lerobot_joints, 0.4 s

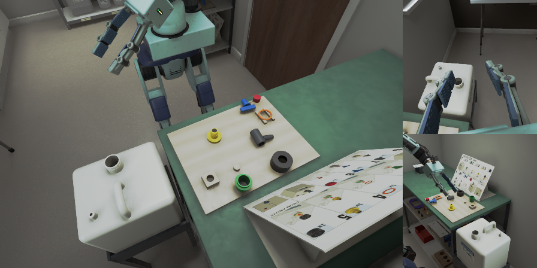R joints -26 -8 -27 140 -72 61 -67, 346 -237 303, 17 -80 -58, -94 -30 14, 63. Torso joints 358. Base. Camera 842 -203 597, -54 21 -81, 40 92 -3
{"j1.pos": -25.9, "j2.pos": -8.4, "j3.pos": -26.7, "j4.pos": 139.8, "j5.pos": -72.3, "j6.pos": 61.1, "j7.pos": -66.8, "grip.pos": 46, "t1.pos": 358.0, "forward.pos": 0.0, "left.pos": 0.0, "turn_left.pos": 0.0}

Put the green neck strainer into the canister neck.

{"j1.pos": -27.3, "j2.pos": 1.9, "j3.pos": -25.6, "j4.pos": 135.3, "j5.pos": -72.8, "j6.pos": 48.5, "j7.pos": -66.8, "grip.pos": 45, "t1.pos": 357.9, "forward.pos": 0.0, "left.pos": 0.0, "turn_left.pos": 0.0}
